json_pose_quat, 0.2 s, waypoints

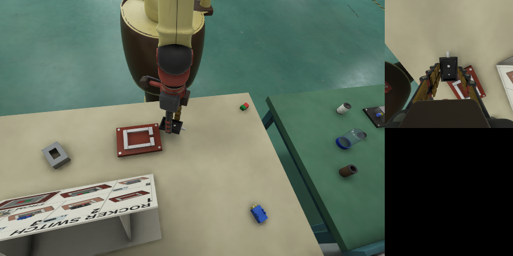R 474 -62 75, 0 1 -100, 87 -48 -1, 49. Camera 841 -162 665, -47 24 -85, 26 96 12
{"arm": {"position": [0.474, -0.062, 0.075], "rotation": [0.004, -0.862, -0.508, -0.002], "gripper": 0.049}}

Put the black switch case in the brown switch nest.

{"arm": {"position": [0.478, -0.125, 0.073], "rotation": [-0.001, -0.782, -0.623, 0.001], "gripper": 0.034}}
